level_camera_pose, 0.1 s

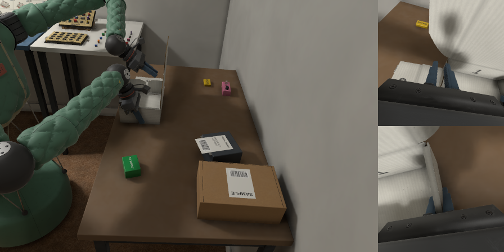R -135 685 925, 40 92 0, 1 0 -100, 9. L -108 602 1179, 81 58 3, 2 1 -100, 16. Base. Camera 704, 5 60 80, 100 -9 0
R466671481540592500501500400009 L473651545581558503502501400016 B500500500

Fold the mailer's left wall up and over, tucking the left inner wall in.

R467673481542591501502500400008 L471651557561579502502500400011
